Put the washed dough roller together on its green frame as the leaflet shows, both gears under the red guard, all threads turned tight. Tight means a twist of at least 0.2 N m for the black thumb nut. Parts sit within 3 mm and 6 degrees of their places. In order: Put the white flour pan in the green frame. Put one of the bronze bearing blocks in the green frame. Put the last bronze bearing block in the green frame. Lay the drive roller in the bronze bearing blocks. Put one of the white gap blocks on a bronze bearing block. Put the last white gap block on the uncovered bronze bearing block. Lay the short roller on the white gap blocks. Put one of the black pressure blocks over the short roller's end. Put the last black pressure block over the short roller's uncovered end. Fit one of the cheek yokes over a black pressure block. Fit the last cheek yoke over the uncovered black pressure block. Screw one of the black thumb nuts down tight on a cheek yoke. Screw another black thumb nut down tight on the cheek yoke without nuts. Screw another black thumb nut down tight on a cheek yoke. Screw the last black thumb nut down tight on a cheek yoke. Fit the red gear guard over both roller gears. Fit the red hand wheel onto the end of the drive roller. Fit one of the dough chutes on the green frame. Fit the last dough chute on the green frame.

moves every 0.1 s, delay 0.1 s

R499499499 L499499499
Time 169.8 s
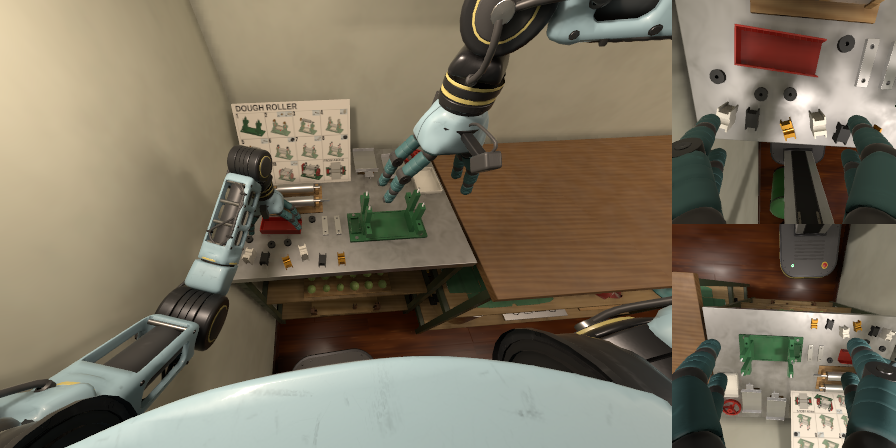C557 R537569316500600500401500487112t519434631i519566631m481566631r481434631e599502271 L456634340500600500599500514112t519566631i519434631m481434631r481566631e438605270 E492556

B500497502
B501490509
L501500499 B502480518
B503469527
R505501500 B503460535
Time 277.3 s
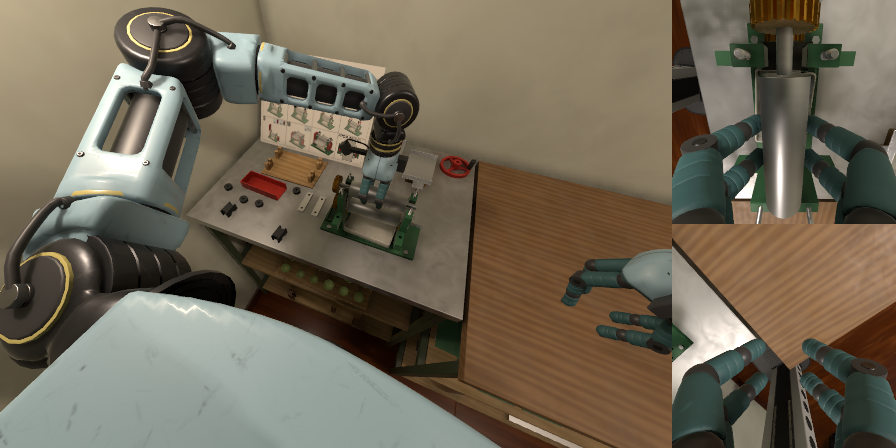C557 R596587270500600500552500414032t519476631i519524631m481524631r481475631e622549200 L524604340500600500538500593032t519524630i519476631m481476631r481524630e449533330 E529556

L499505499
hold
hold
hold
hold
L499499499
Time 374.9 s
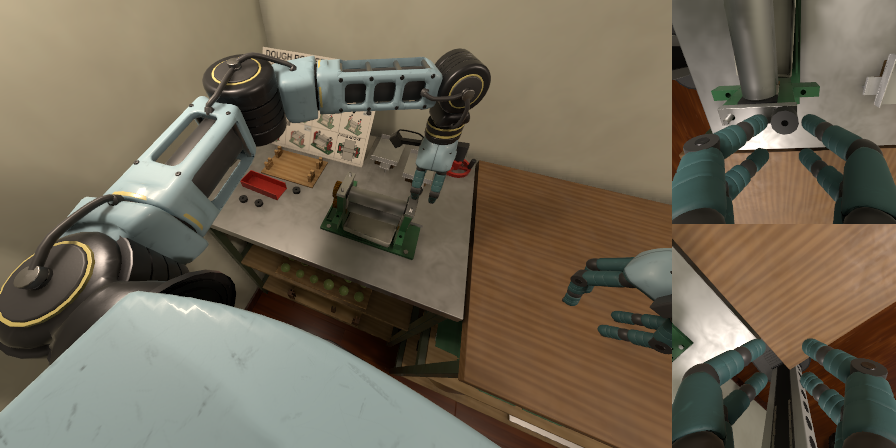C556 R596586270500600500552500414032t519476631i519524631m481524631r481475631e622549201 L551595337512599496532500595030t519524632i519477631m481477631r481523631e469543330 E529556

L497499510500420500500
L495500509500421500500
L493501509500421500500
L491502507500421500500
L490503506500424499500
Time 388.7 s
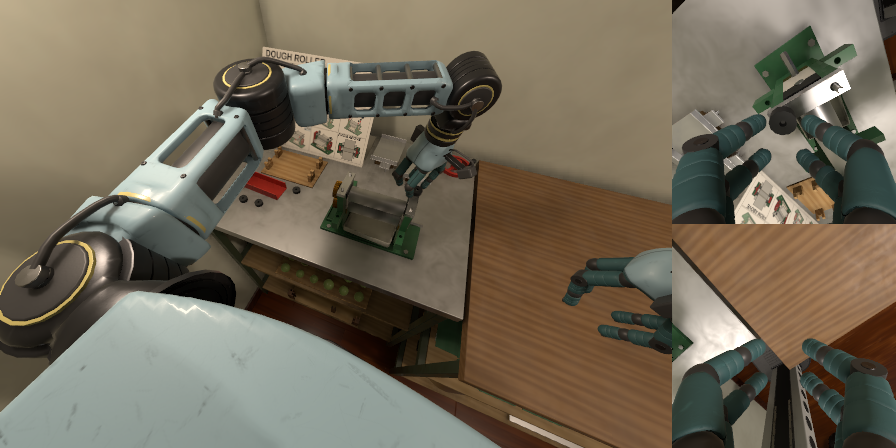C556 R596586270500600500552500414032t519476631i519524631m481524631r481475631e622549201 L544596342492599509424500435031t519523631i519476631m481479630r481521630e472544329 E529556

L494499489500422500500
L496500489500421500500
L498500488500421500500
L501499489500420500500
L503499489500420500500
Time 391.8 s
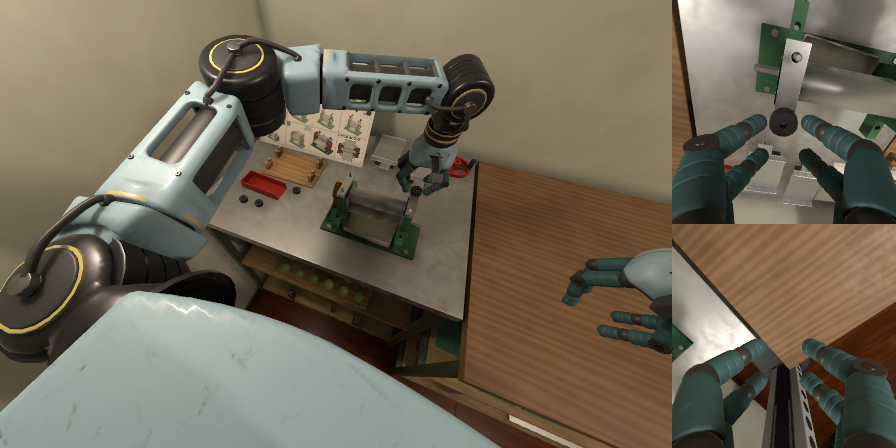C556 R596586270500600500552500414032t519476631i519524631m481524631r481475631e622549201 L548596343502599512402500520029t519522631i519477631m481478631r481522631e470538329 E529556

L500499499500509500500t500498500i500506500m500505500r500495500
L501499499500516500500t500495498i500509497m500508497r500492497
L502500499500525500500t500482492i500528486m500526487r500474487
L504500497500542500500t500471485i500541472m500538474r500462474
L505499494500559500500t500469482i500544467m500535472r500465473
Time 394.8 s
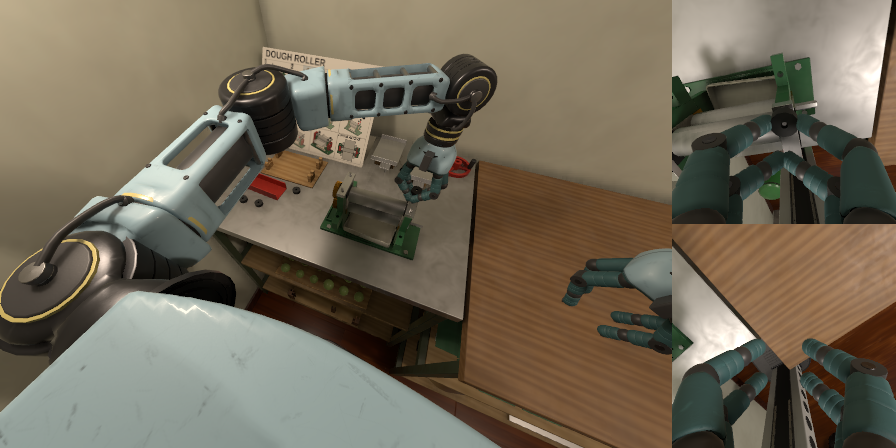C557 R596586270500600500552500414032t519476631i519524631m481524631r481475631e622549200 L544597335493599489583500444017t520517630i519484631m481495626r481505626e472546329 E529556

L498499499500508500500
L498499499500508500500
L498499499501508500500
L499499499500500500500
hold
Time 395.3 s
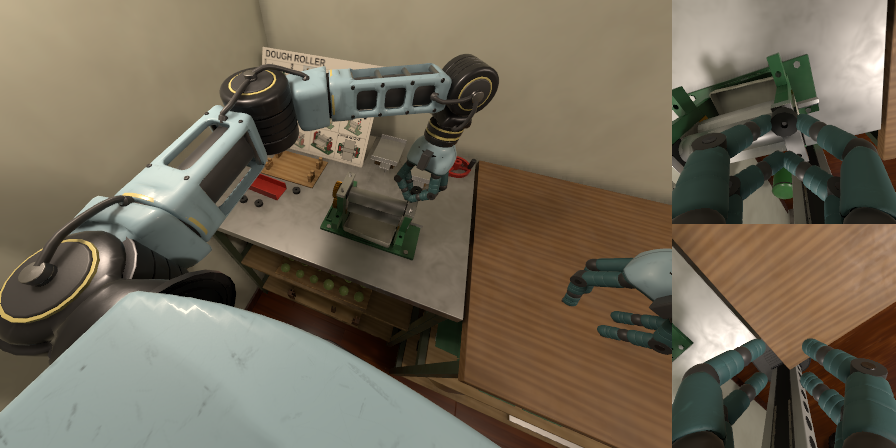C557 R596586270500600500552500414032t519476631i519524631m481524631r481475631e622549200 L544597335491599490576501435017t520517630i519484631m481495626r481505626e473546329 E529556

hold
hold
Li501543469
Lt498472485i501543468
L498499499501504499500i501543468
L497499499501509498500i502543468
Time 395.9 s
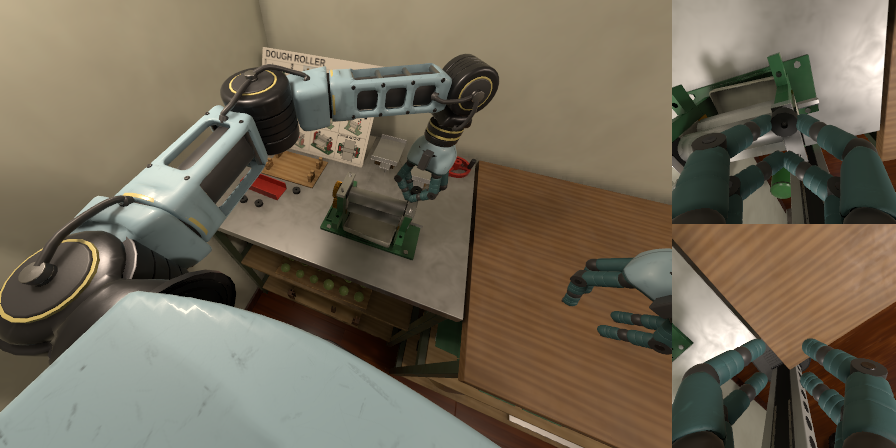C557 R596586270500600500552500414032t519476631i519524631m481524631r481475631e622549200 L544597335491599490578501437017t520517630i519484631m481495626r481505626e473546329 E529556

L497498499501510498500i502543468
Li502543468
Li502543468
Li502543468
L498498498i502543468
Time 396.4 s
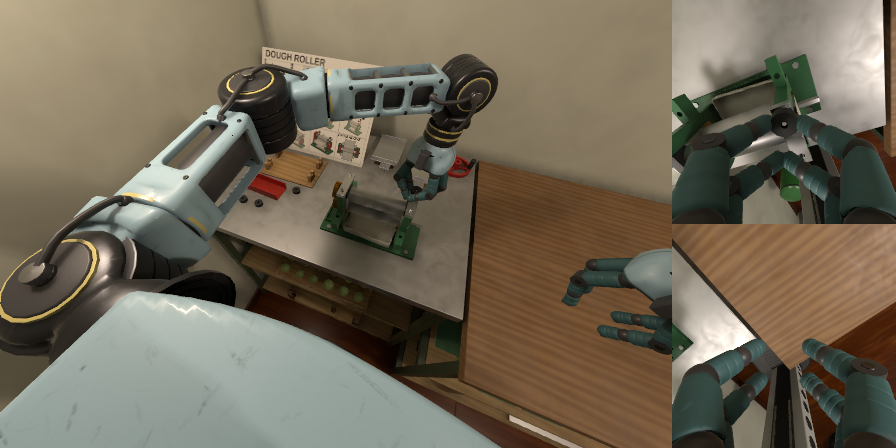C557 R596586270500600500552500414032t519476631i519524631m481524631r481475631e622549200 L544597335492599491573500431017t519517630i519484631m481495626r481505626e472546329 E529556

Li502543468
Lt499473486i502542470m500528479r500473480
Lt499486495i501523489m500514492r500486492
Lt500501500i500499500m500499500r500501500
Lt500502500i500498500m500498500r500502500
Lt500504500i500496500m500496500r500504500
Lt500506501i500495500m500490502r500510502
Lt499507501i500495499m500487503r500513503
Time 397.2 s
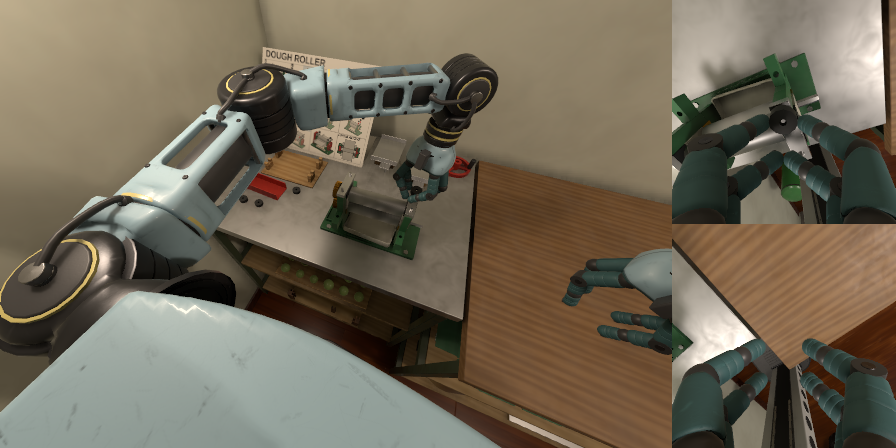C556 R596586270500600500552500414032t519476631i519524631m481524631r481475631e622549201 L544596335492599492572500430024t519520630i519479631m481492627r481508627e472546329 E529556

Lt499503501i500497500m500488504r500513504
Lm500491503r500509503
hold
Lm500497501r500503501
L498498499m500498500r500502500
L498497500
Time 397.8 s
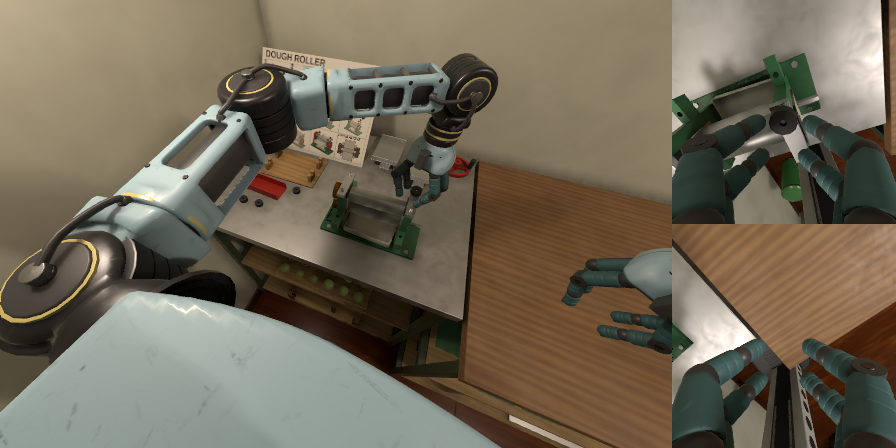C556 R596586270500600500552500414032t519476631i519524631m481524631r481475631e622549201 L544597335492599492572500430032t518524631i519476631m481478631r481522631e472546329 E529556

L499492500
L499488500r500501500
L499483499
L498480499
L498482499
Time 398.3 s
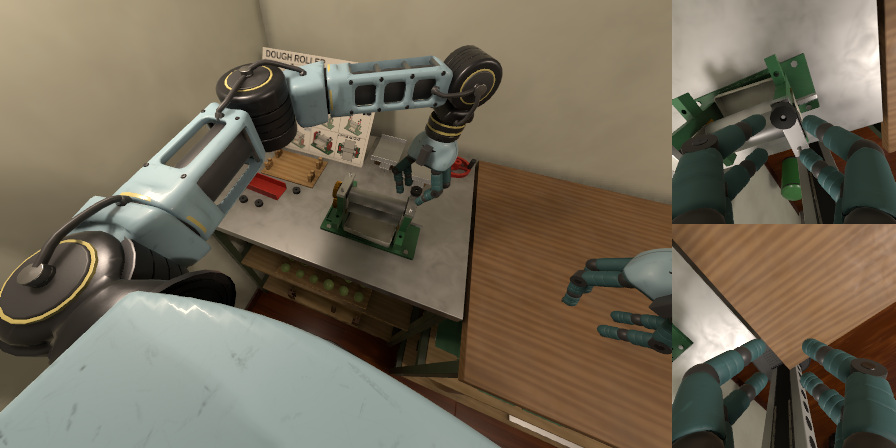C556 R596586270500600500552500414032t519476631i519524631m481524631r481475631e622549201 L544594335492599491572500430032t518524631i519476631m481476631r481524631e472545329 E529556

hold
hold
hold
hold
L498498500t500501500i500499500m500499500r500501500
L497491500
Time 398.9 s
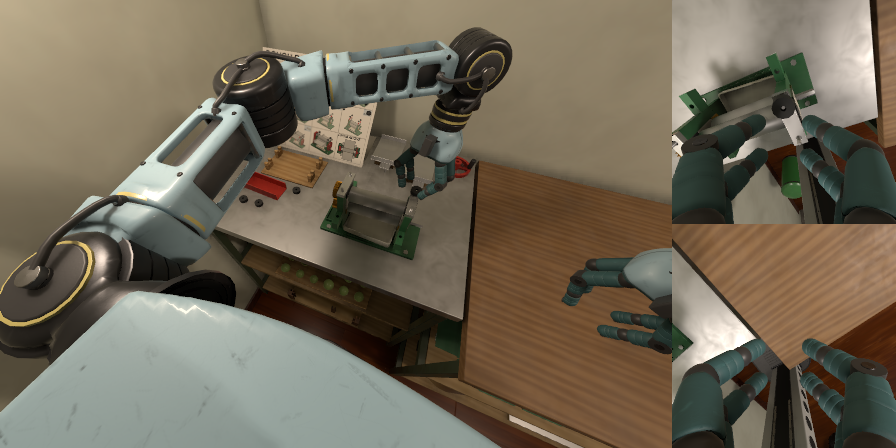C556 R596586270500600500552500414032t519476631i519524631m481524631r481475631e622549201 L544589335492599492572500430032t518524631i519476631m481476631r481524631e472543329 E529556

L493484501500499500500
L483486503500496500500m500499500
L470493506500493500500
L453503509500488500500
L438509512500485500500
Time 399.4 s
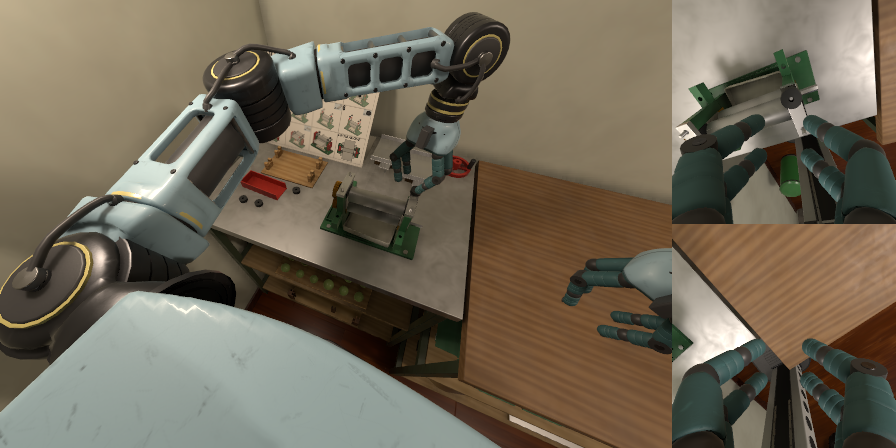C556 R596586270500600500552500414032t519476631i519524631m481524631r481475631e622549201 L541585336492599491573500432034t518525631i519475631m481475631r481525631e468541330 E529556

L427513515499482500500
L421515516499480500500
L418516516499479501500
L417517516499478501500
L417519516499479501500
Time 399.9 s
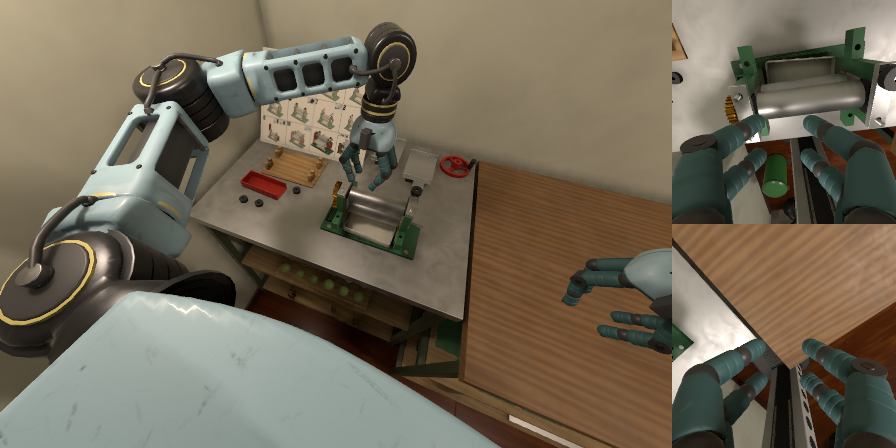C556 R596586270500600500551500414032t519476631i519524631m481524631r481475631e622549200 L513590342495599490588499452034t518525631i519475631m481475631r481525631e441545332 E529556

L419523516499479501500
L421530515500480501500
L423536514500480501500
L425540514500481501500
L426542514499481501500
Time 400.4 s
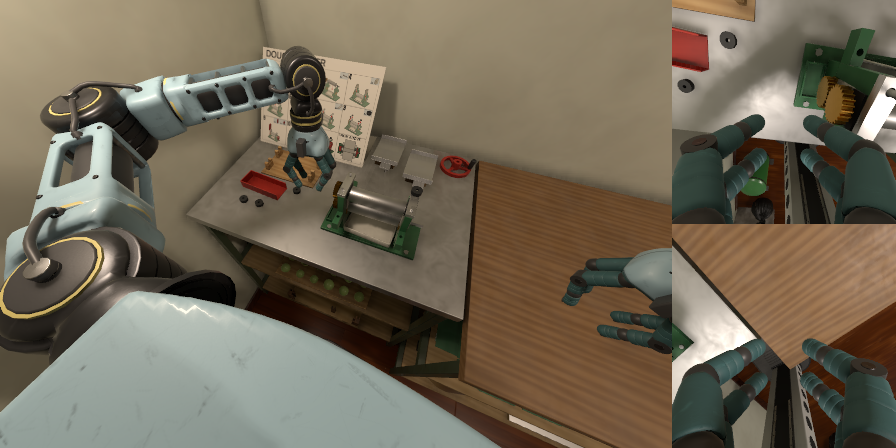C556 R596586270500600500552500414032t519476631i519524631m481524631r481475631e623549201 L482600349499599489598499479034t518525631i519475631m481475631r481525631e414550322 E529556

L427542514500481501500
L428541514500481501500
L433538512500483501500
L440534510500485501500
L453527508501488501500
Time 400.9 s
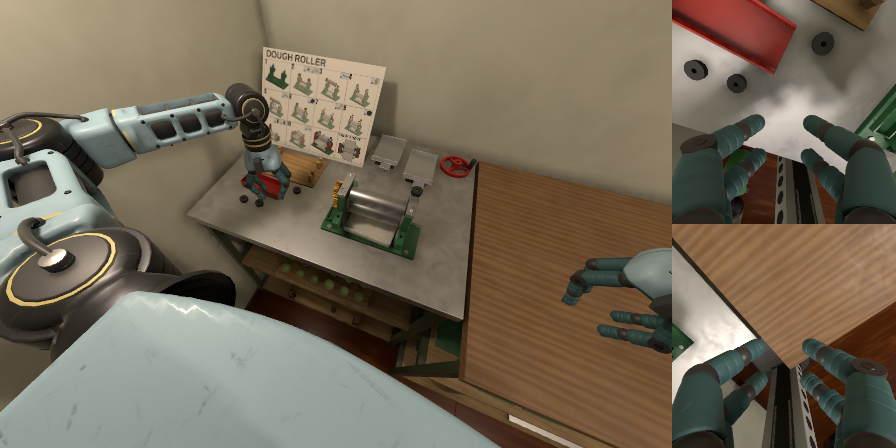C556 R596586270500600500552500414032t519476631i519524631m481524631r481475631e623549201 L457615354501599487600499502034t518525631i519475631m481475631r481525631e398553309 E529556

L465519506501491501500
L479511503
hold
hold
hold
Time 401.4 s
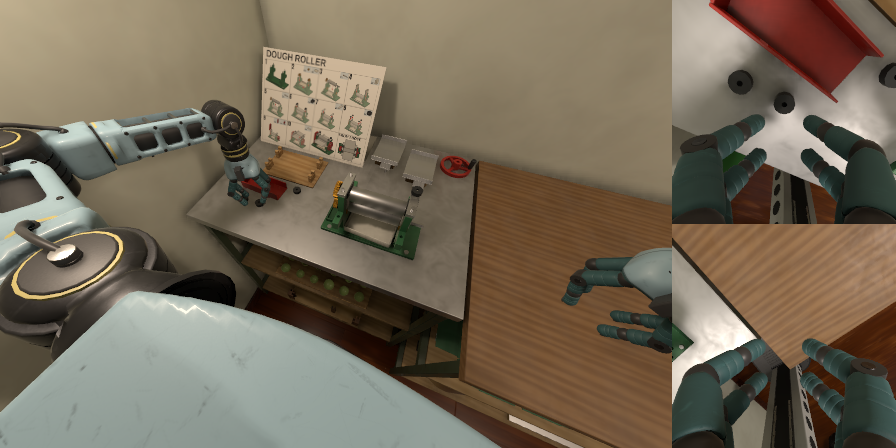C556 R597586271500600500552500414032t519476631i519524631m481524631r481475631e623549201 L441625357502599488599500516034t518525631i519475631m481475631r481525631e395553304 E529556

hold
hold
hold
L501499499
L502499499
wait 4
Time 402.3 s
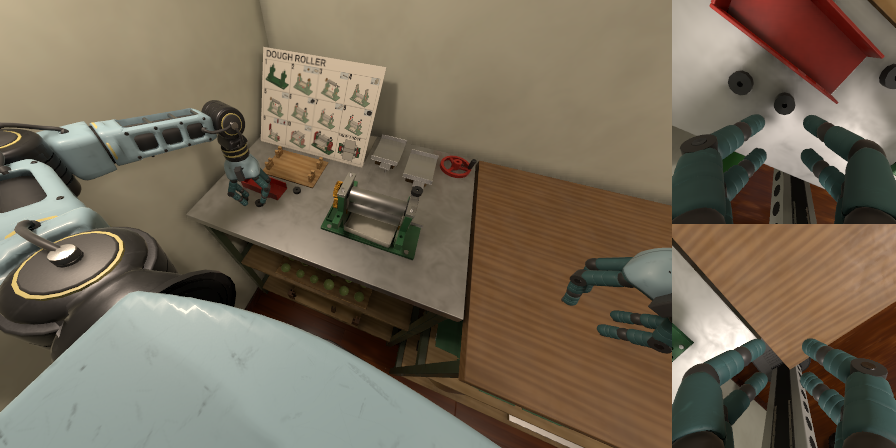C556 R596586271500600500552500414032t519476631i519524631m481524631r481475631e623549201 L441625357502599488599500516034t518525631i519475631m481475631r481525631e395553304 E529556

L500507498500499500500
L501514498
L501521498
L501523499
L500522499
L500519499
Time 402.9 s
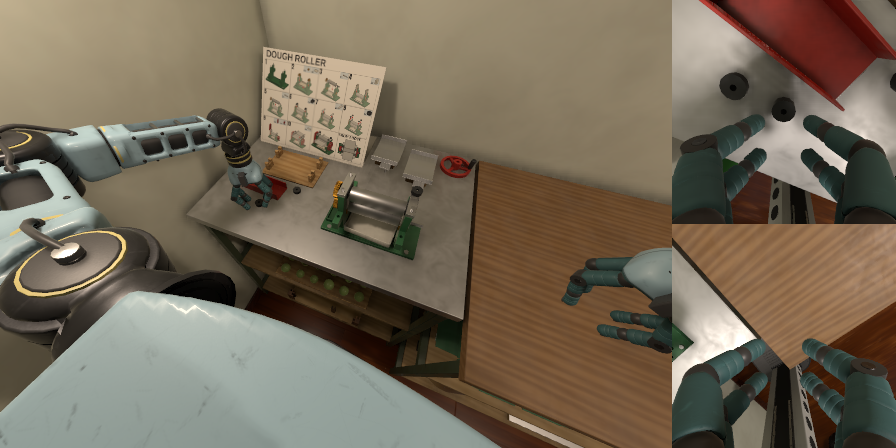C556 R597586271500600500552500414032t519476631i519524631m481524631r481475631e623549201 L441630357502599487598500517034t518525631i519475631m481475631r481525631e396553305 E529556

L499512498
hold
L500502499
hold
hold
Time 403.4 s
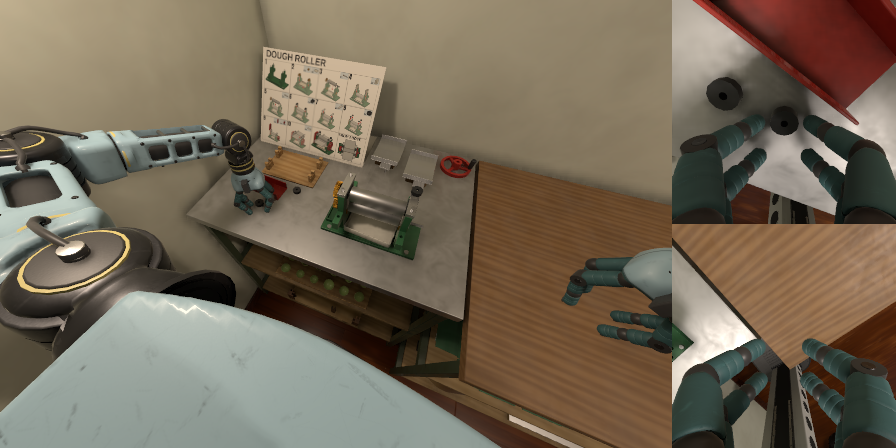C556 R596586270500600500552500414032t519476631i519524631m481524631r481475631e623549201 L441635357502599488598500517034t518525631i519475631m481475631r481525631e396554306 E529556

hold
L500499499t500495500i500505500m500505500r500495500
hold
Lt500495500i500505500m500505500
Lt500495500i500505500m500505500r500495500
Lt500496500i500505500m500505500r500496500
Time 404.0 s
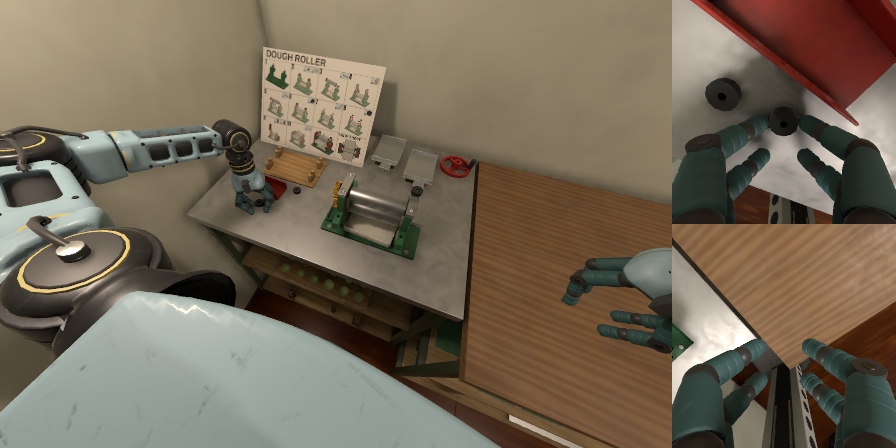C556 R596586270500600500552500414032t519476631i519524631m481524631r481475631e623549201 L441635357502599488598500517025t518520631i519479631m481479631r481521631e396554306 E529556

Lt500496498i500507498m500506498r500494498
Lt500491496i500515494m500513495r500487495
Lt500486494i500523490m500519491r500480491
Lm500517492
Lt500485495i500523490r500489495
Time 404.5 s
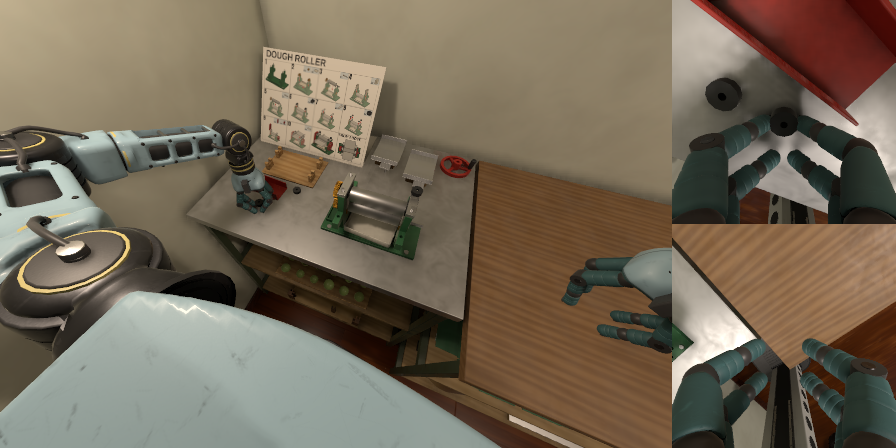C556 R596586270500600500552500414032t519476631i519524631m481524631r481475631e623549201 L441635357502599488598500517019t518517630i519482631m481492627r481508627e396554306 E529556

Lm500509496
hold
hold
L500488499501499500500
L501477499501498500500t500487495i500521491m500508497r500493497
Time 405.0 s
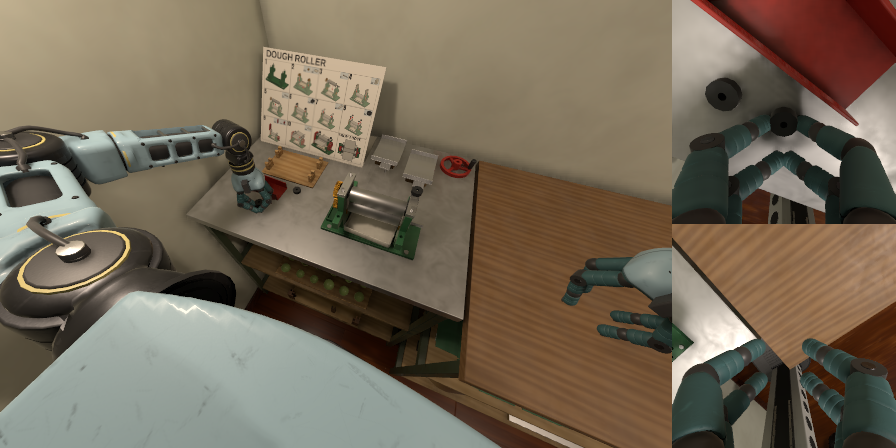C556 R596586270500600500552500414032t519476631i519524631m481524631r481475631e623549201 L441635357502599488598500517018t518517630i519482631m481494626r481506626e396554306 E529556

L506471498500493500500m500507497
L512472496500486500500t500488496i500520492r500494497
L521475495500476500500m500506497r500494497
L528476494500468500500t500489496i500519493r500495498
L534476493500462499500i500518493m500505498
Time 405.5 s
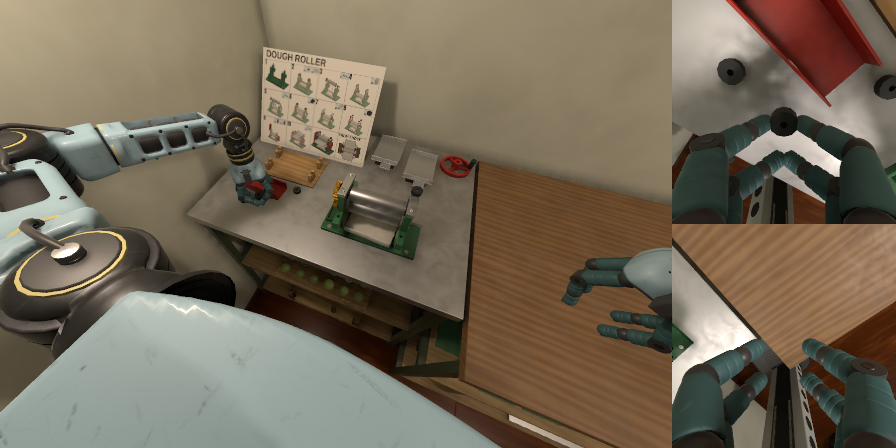C556 R597586271500600500552500414032t519476631i519524631m481524631r481475631e623549201 L445625356504599489594500534018t518517631i519482631m481494627r481506627e395553305 E529556

L538475492500458499500m500504498r500496498
L539474491499455499500t500490496i500517493
L540473491499454500500t500490497m500503499r500496499
L540473491499454500500r500497499
L541473491500454500500m500504498r500496498
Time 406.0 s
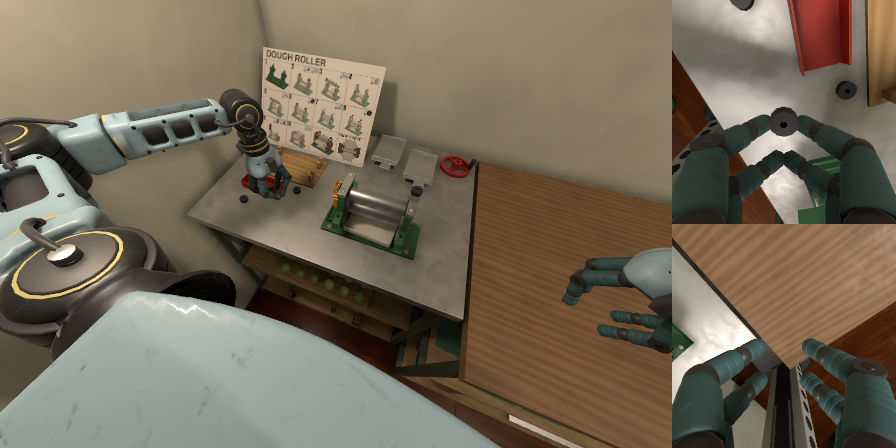C556 R596586271500600500552500414032t519476631i519524631m481524631r481475631e623549201 L459616354509599493564500577019t518517630i519482631m481494627r481506627e397553307 E529556

L541473491500453500500i500516494m500504498
L540473491500453499500t500491497i500515495m500503499r500498499
L541473491500453499500i500514495m500502499
L541473491500454499500m500501499r500499499
L541473491500454499500t500492497
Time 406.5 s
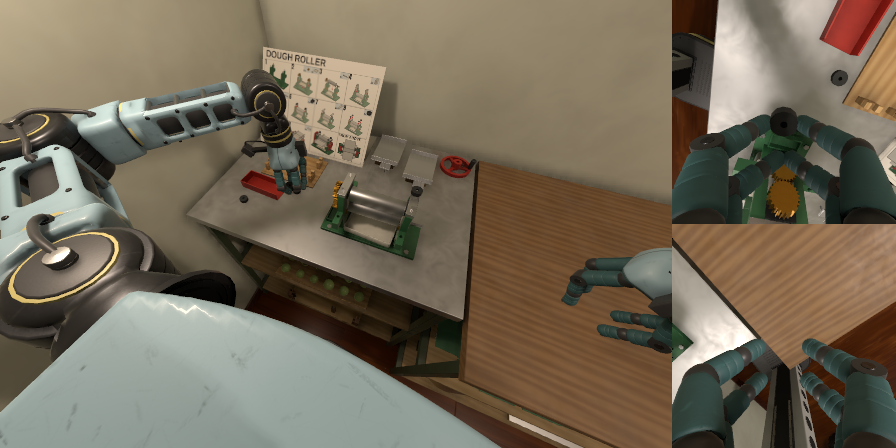C556 R596586270500600500552500414032t519476631i519524631m481524631r481475631e623549201 L477605351512599501500499600019t518517631i519482631m481493627r481507627e402553313 E529556

L541474491500454499500i500514495
L541476491499453499500t500491497i500515494m500503499r500498499
L540478491499453500500t500489496i500517493m500505498r500495498
L540480491500454500500i500519492m500506497r500494497
Re500501501 L539482491500456500500e537473519
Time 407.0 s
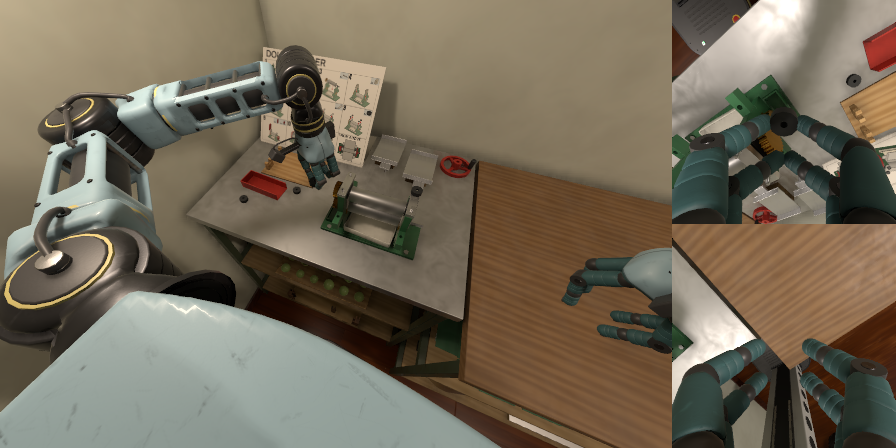C556 R596586270500600500552500414032t519476631i519524631m481524631r481475631e623549201 L491596348510599507445500584019t518517631i519482631m481494627r481507627e413552322 E529556

L535485492500460499500r500494498
L528488494500466499500i500518493m500505498r500495498
L519496495500476499500
L511504497500486500500
L505507498500493500500
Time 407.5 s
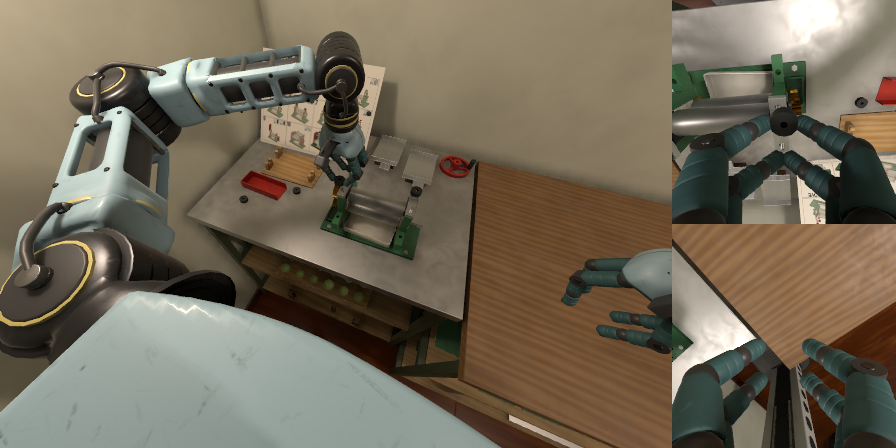C556 R596587270500600500552500414032t519476631i519524631m481524631r481475631e622550201 L505591345505599511410500544018t518517631i519482631m481494627r481506627e426545328 E529556

hold
L500502499i500517493m500504498r500496498
hold
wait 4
L498500500
hold
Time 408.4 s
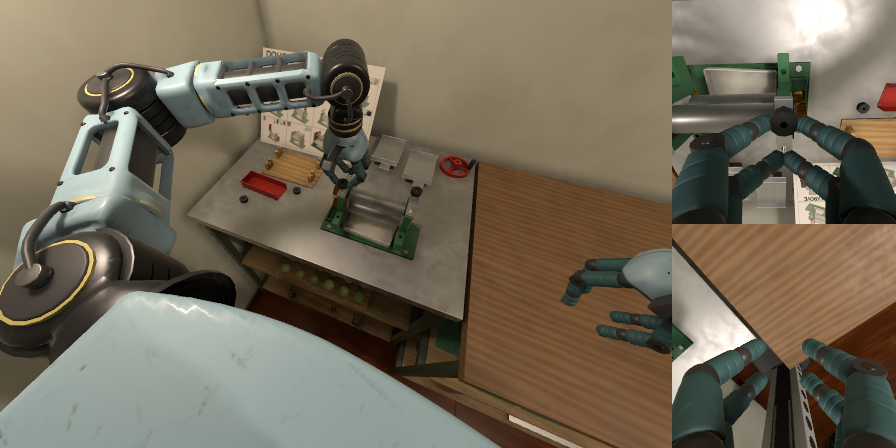C556 R596587270500600500552500414032t519476631i519524631m481524631r481475631e622550201 L506593345504599511408500540019t518517631i519482631m481494627r481506627e428546329 E529556

hold
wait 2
L500500499
L500502498501500499500
L500503498
L500504499
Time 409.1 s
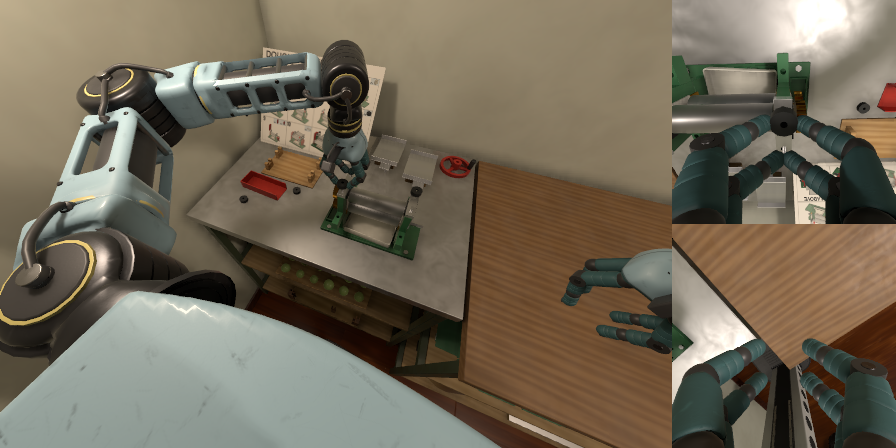C556 R596587270500600500552500414032t519476631i519524631m481524631r481475631e622550201 L506593345505599511408500540019t518517631i519482631m481494627r481506627e428546329 E529556

L499505499
L499506499
L499506499
L499506499
L500505499
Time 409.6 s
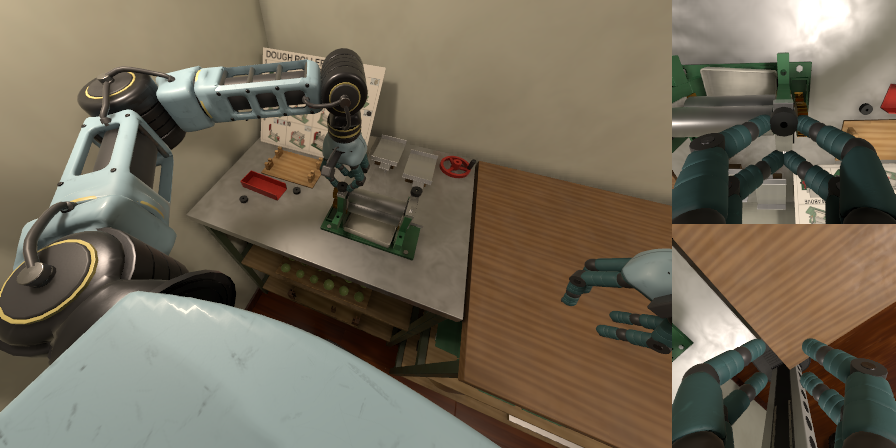C556 R596587270500600500552500414032t519476631i519524631m481524631r481475631e622550201 L506596345505599511408500540019t518517631i519482631m481494627r481506627e427547329 E529556

L500504499
L499503499
L499499499
hold
hold
hold
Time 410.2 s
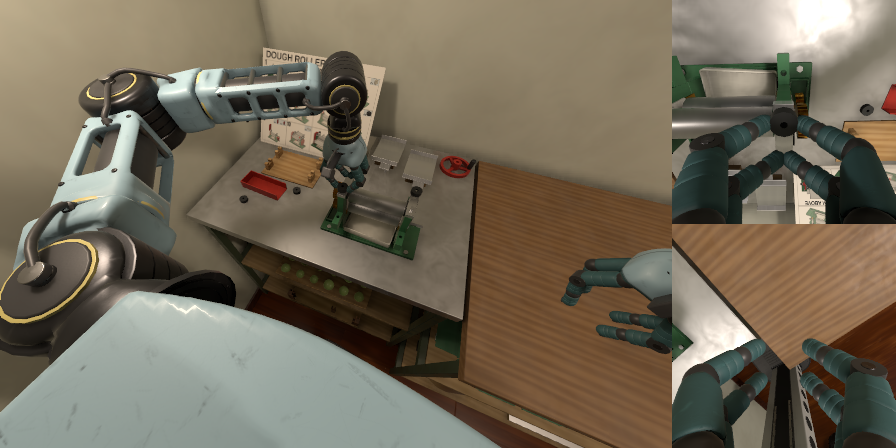C556 R596587270500600500552500414032t519476631i519524631m481524631r481475631e622550201 L506596345505599511408500540018t518517631i519482631m481494627r481506627e427547329 E529556

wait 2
L500500499500505500500t500486494i500523490m500509495r500491495
L501500498499512500500t500485495m500510495r500490495
L503500497499524500500t500485494i500524489r500489495
L504500496500536500500t500484494i500525488m500511494r500489494
L505500494500551500500i500525489r500489495
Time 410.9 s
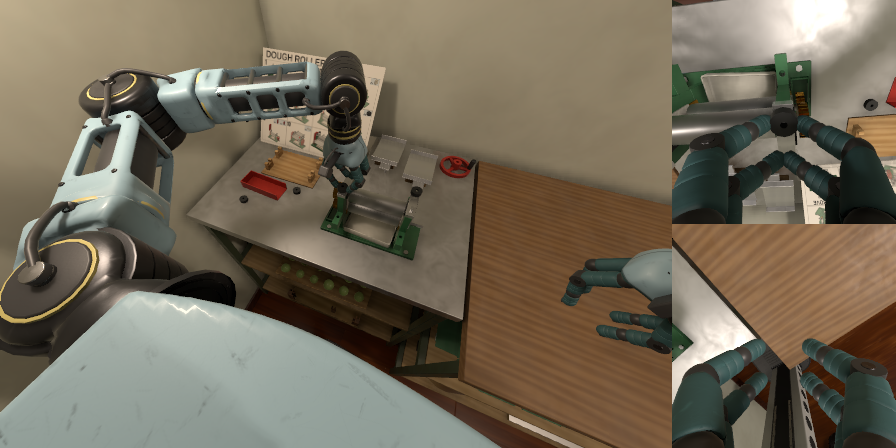C556 R596587270500600500552500414032t519476631i519524631m481524631r481475631e622550201 L506596345506599511412500547018t518517630i519483631m481494627r481506626e427547329 E529556

L505499491500565500500t500485494i500524489m500510495r500490495
L504499489500574500500
L503500488500578500500e500500500
L500500487500579499500t500486494i500523490m500509495r500491495
L498499487500580499500
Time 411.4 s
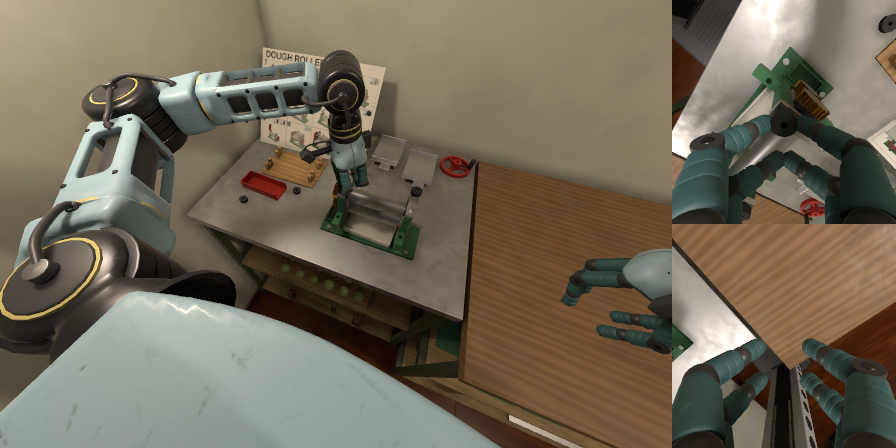C557 R596587270500600500552500414032t519476631i519524631m481524631r481475631e622550200 L508596342511599502480500598018t518517630i519483631m481494627r481506627e427549329 E529556

L495500488500580499500
L493500489500580500500t500484494i500524489m500511495r500490495
L491500491500580500500t500483494i500525488m500512494r500488494
L489500492500580500500
L488499495500581500500
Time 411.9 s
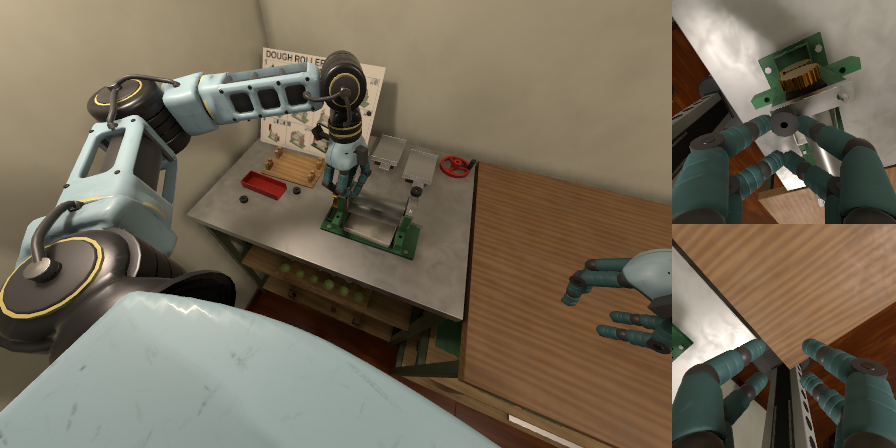C556 R596587270500600500552500414032t519476631i519524631m481524631r481475631e622550201 L507596337507599491578501563018t518517630i519483631m481494627r481506627e428549329 E529556

L487500497500581499500e505498501
L487500500500581500500t500485494i500523489m500510495r500490495
L488500503500580500500t500486494i500522490m500509495r500491495
L489500505500580500500t500487495i500521491m500508496r500492496
L491500507500580500500r500493496
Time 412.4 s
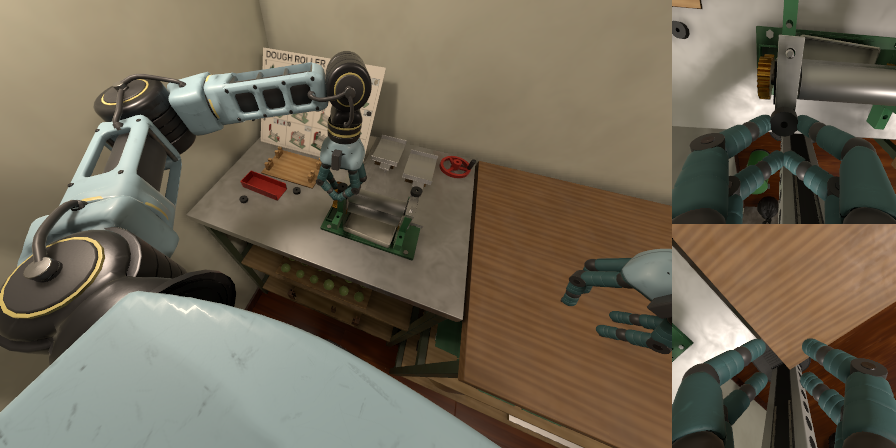C556 R596587270500600500552500414032t519476631i519524631m481524631r481475631e622550201 L502596337495599490591500459018t519517630i519483631m481494627r481506627e430549330 E529556

L493500509500580500500r500492496
L495500510500580500500
L498499511500580500500
L500499511500580501500e501497500
L503500510500580501500e500496500
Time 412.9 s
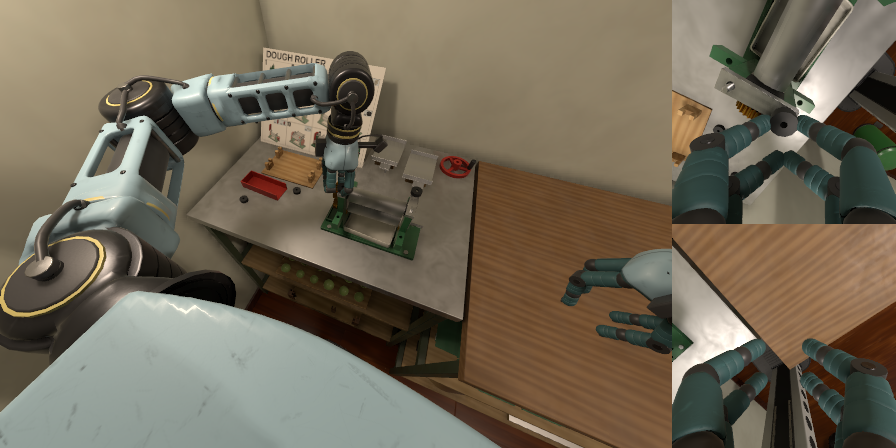C556 R596587270500600500552500414032t519476631i519524631m481524631r481475631e623550201 L499597341489599499505500400018t519517630i519483631m481494627r481506627e430550330 E529556

L505500509500580500500
L507500508500580500500
L508499506500575500500
L506499503501554500500
L503499501501531500500
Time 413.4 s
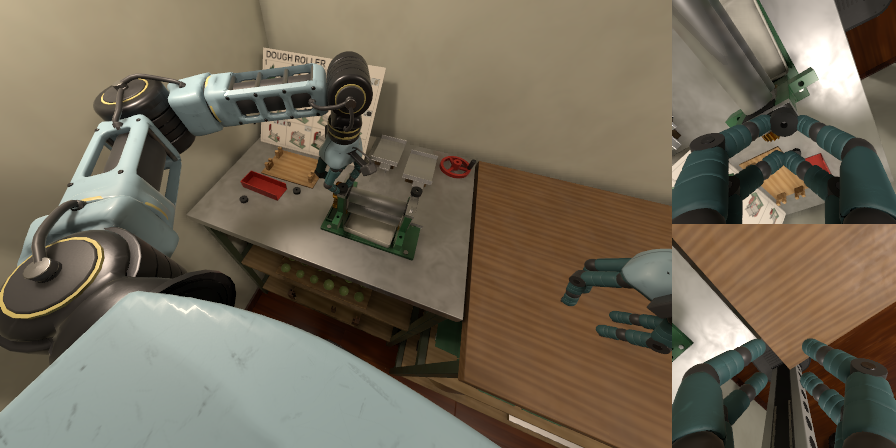C556 R596587270500600500552500414032t519476631i519524631m481524631r481475631e622550201 L502597345494599510414500449018t518517630i519483631m481494627r481506627e429549330 E529556

L501500500
hold
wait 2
Lt500490497i500517494m500506497r500494497
L499500499500498500500t500496499i500506498m500502499r500498499
L499500499500496500500t500501500i500499500m500499500r500501500
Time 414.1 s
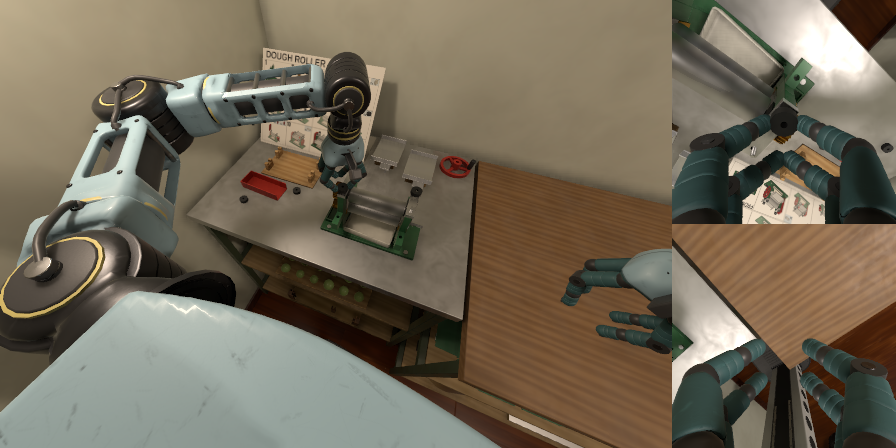C556 R596587270500600500552500414032t519476631i519524631m481524631r481475631e622550201 L503597345497599512403500474018t519517630i519483631m481494627r481506627e429550330 E529556

L498499499500494500500t500503500i500497500m500497500r500503500
L498498498500488500500t500505500i500495500m500495500r500505500
L497497497500479500500t500506500i500495500m500489502r500511502
L495496495500460500500t500503500m500488503r500512503
L493496494500442500500i500499500m500490503r500510503
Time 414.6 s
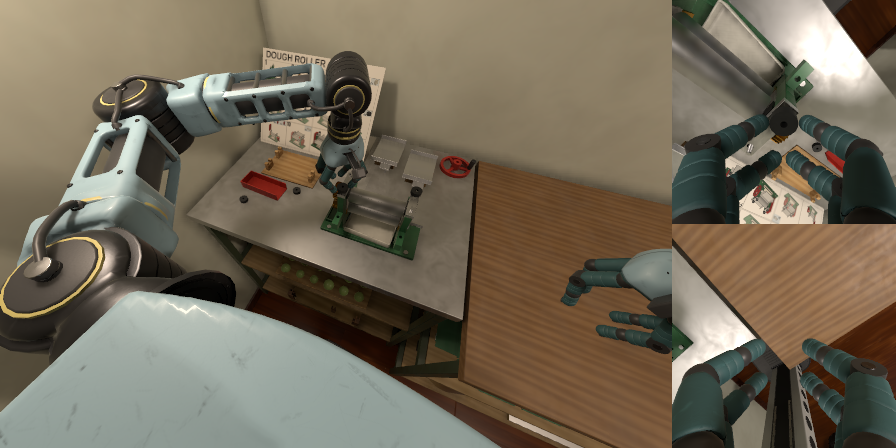C556 R596587270500600500552500414032t519476631i519524631m481524631r481475631e622550201 L502596345496599511406500466026t519521631i519479631m481490627r481510627e429550330 E529556

L492497492500430500500m500493502r500507502e505496501
L493498490500424500500
L495499489500422500500r500503501
L497499488500421500500m500498501
L499500488500420500500
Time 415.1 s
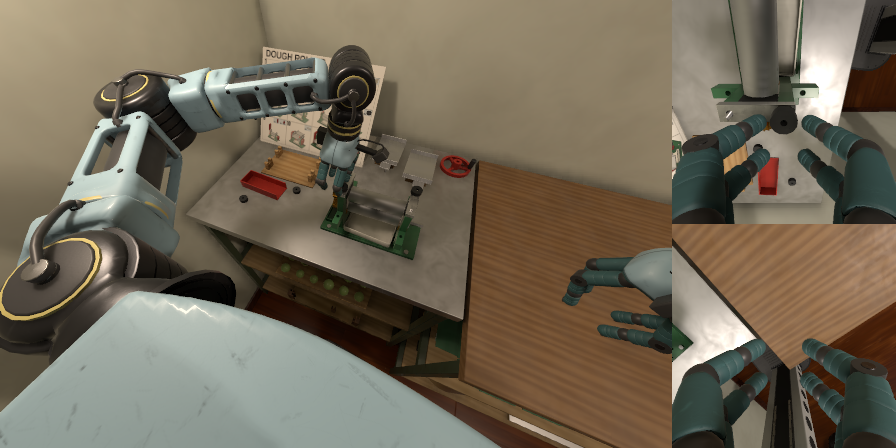C556 R596586270500600500552500414032t519476631i519524631m481524631r481475631e622550201 L500595342489599503471500404031t519523631i519476631m481478630r481522631e430548330 E529556

L502500488500420501500
L504499489500420500500
L506499491500421500500e497499499
L508499493500421500500e496499499
L509500495500421500500e497498499
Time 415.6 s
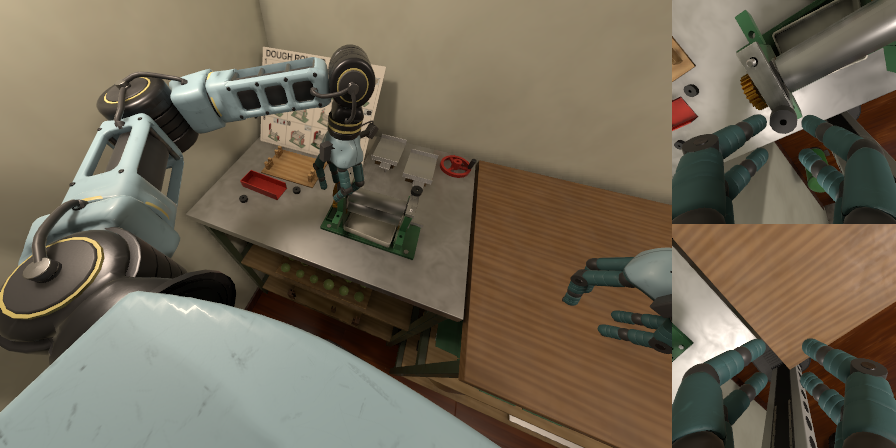C556 R596586270500600500552500414032t519476631i519524631m481524631r481475631e622550201 L501595338492599492572500430031t519523631i519476631m481477631r481523631e430549330 E529556

L510500497500420500500e497500499
L510500499500420500500e494498498
L510499501500421500500
L510499503500421499500
L508499506500421499500
